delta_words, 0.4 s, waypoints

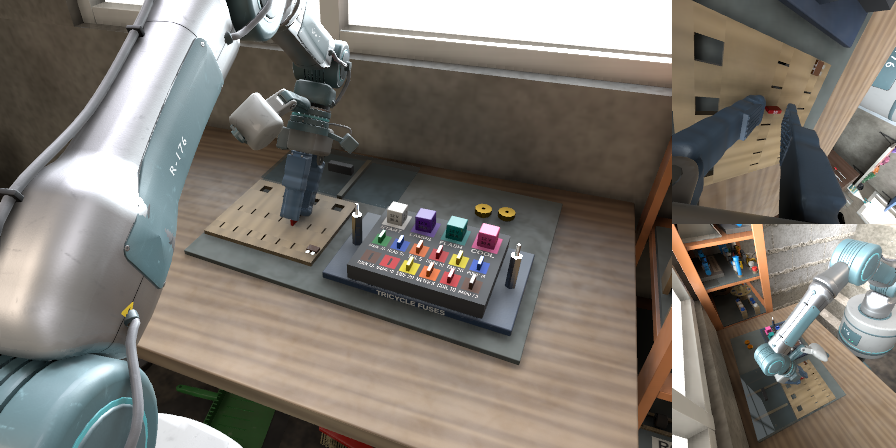R -93 515 722, -23 85 -47, -36 -53 -77, 25. Base. Camera 559, -2 60 80, 100 4 0

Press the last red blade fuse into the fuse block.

R up 19 tipaway 0 B500500500
